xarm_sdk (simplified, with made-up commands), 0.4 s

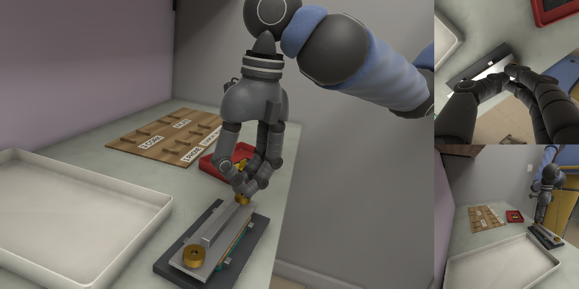R 798 -82 85, 1 0 -100, -95 -32 -1, 0, tips 0 -5 175, 15 4 177, -15 5 177. Base. Camera 919 308 318, -16 -91 -39, -99 13 11
arm.set_servo_cartesian([798.1, -81.8, 84.5, -179.6, -0.1, -71.6])
arm.set_gripper_position(0)
arm.move_thumb(0.0, -5.5, 175.2)
arm.move_index(15.2, 4.4, 177.1)
arm.move_middle(-15.2, 4.7, 177.2)
base.move(0.0, 0.0, 0.0)

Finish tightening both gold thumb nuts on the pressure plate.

arm.set_servo_cartesian([817.6, -49.5, 83.5, -179.7, -0.6, -24.1])
arm.move_thumb(0.0, -1.4, 172.9)
arm.move_index(15.2, 0.3, 175.1)
arm.move_middle(-15.2, 0.6, 175.2)
